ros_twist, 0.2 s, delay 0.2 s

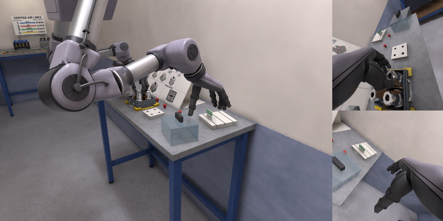R 283 -312 196, 0 0 -100, 100 0 0, 96, tips 15 -12 123, 26 105 124, 5 106 125, -16 106 122, -40 102 103. L 316 255 97, 0 1 -100, -50 87 1, 35, tips 15 -22 125, 23 -71 125, 5 -72 125, -11 -40 65, -27 -38 58. Base. Camera -210 -852 501, 49 78 -40, 84 -54 -1

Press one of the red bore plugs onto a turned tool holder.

right_twist: {linear: {x: 0.000, y: 0.000, z: 0.000}, angular: {x: 0.00, y: 0.00, z: 0.00}}
right_gripper: {position: 0.096}
right_thumb: {thumb_x: 0.000, thumb_y: 0.000, thumb_z: 0.000}
right_index: {index_x: 0.000, index_y: 0.000, index_z: 0.000}
right_middle: {middle_x: 0.000, middle_y: 0.000, middle_z: 0.000}
right_ring: {ring_x: 0.000, ring_y: 0.000, ring_z: 0.000}
right_little: {little_x: 0.000, little_y: 0.000, little_z: 0.000}
left_twist: {linear: {x: 0.128, y: -0.117, z: 0.030}, angular: {x: 0.00, y: 0.00, z: 0.00}}
left_gripper: {position: 0.027}
left_thumb: {thumb_x: 0.002, thumb_y: -0.017, thumb_z: -0.003}
left_index: {index_x: 0.000, index_y: 0.007, index_z: 0.000}
left_middle: {middle_x: 0.000, middle_y: 0.000, middle_z: 0.000}
left_ring: {ring_x: 0.000, ring_y: 0.000, ring_z: 0.000}
left_little: {little_x: 0.001, little_y: 0.002, little_z: 0.005}
cmd_vel: {linear: {x: 0.000, y: 0.000}, angular: {z: 0.00}}
